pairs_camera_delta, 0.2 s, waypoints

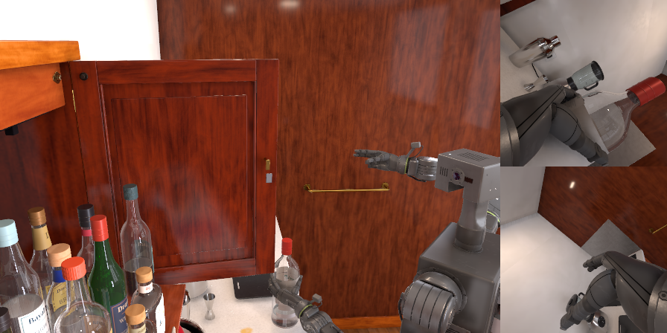R 388 -34 1328, -98 -1 -18, -17 -28 95, 81, tips 13 -11 103, 20 89 104, 5 90 105, -9 34 56, -18 32 51. L 125 391 1369, 2 -59 81, 100 1 -2, 81, tips 13 13 102, 18 -88 104, 3 -88 106, -11 -87 103, -24 -97 79. Camera 1888, 0 -95 -31

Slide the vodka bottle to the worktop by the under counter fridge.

R: position x=+0 y=+0 z=+2 thumb thumb_x=+0 thumb_y=+0 thumb_z=+0 index index_x=+0 index_y=+0 index_z=+0 middle middle_x=+0 middle_y=+0 middle_z=+0 ring ring_x=+0 ring_y=+0 ring_z=+0 little little_x=+1 little_y=+1 little_z=+1 | L: position x=+0 y=-3 z=+1 rotation rx=+0.0 ry=+0.0 rz=-0.3 grip=-7 thumb thumb_x=+2 thumb_y=-36 thumb_z=+4 index index_x=+0 index_y=+22 index_z=+3 middle middle_x=+0 middle_y=+9 middle_z=+0 ring ring_x=-1 ring_y=+7 ring_z=+2 little little_x=+0 little_y=+1 little_z=+1
